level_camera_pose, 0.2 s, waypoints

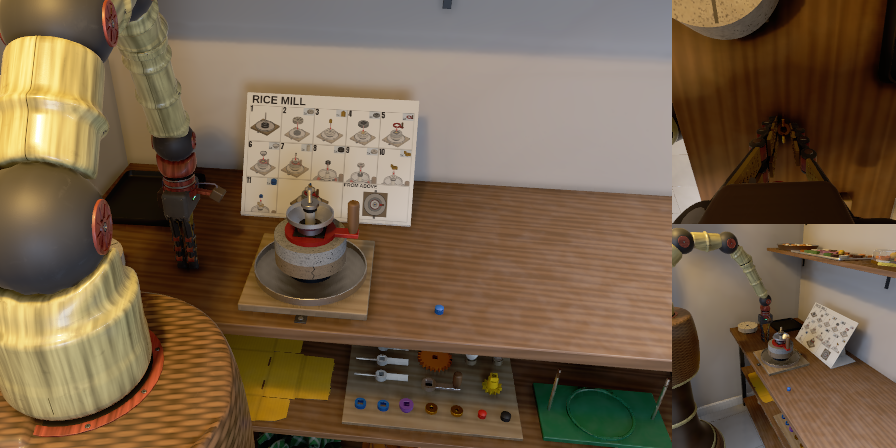R -313 817 1134, 0 100 -1, 11 1 99, 18. Base. Camera 840, 1 54 84, 100 -1 0
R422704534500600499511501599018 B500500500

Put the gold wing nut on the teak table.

R422704534500600500511500599048 B501500500
